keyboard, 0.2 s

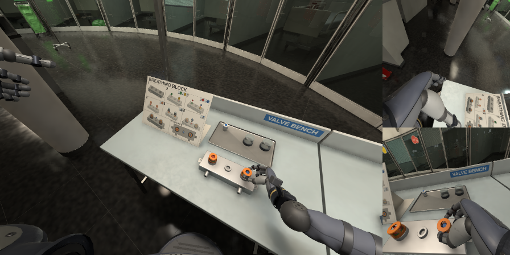R 247 568 269, -55 67 51, 68 0 73, 22, tips 15 21 124, 15 70 126, 6 45 63, -10 43 56, -22 42 51. L -364 152 311, 35 65 67, 90 -43 -6, 96, tips 15 12 123, 21 -106 124, 4 -106 125, -13 -107 122, -28 -104 102. Base. Camera 661, 0 73 68, 100 0 0

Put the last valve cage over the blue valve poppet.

R> thumb 0 -8 1 index -1 8 1 ring 0 -1 0
